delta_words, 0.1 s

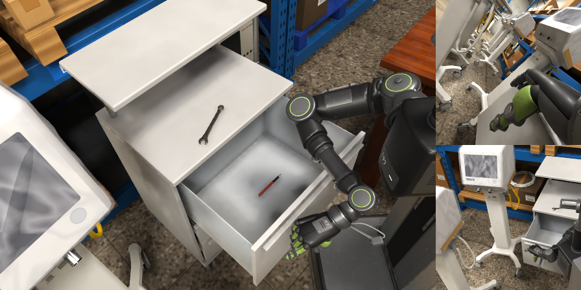R 129 904 339, -33 93 -13, -88 -36 -32, 59, tips 16 -2 113, 17 97 110, 6 50 70, -12 47 63, -26 44 58. Camera 1638, -8 78 62, 99 10 0

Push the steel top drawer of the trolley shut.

R left 17 down 17 away 19 ccw 1 open 1t500500500i500503499m500500500r500500500l500500500
